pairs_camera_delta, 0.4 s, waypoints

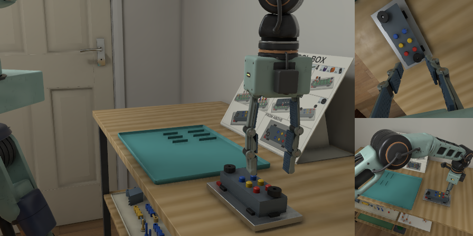R 164 75 647, 0 97 24, 99 -3 11, 54. Base. Camera 338, 0 -97 -24

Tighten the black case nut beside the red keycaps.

position x=-32 y=-57 z=-2 rotation rx=+0.2 ry=-0.2 rz=+0.1 grip=+6 | base forward=+0 left=+0 turn_left=+0.0
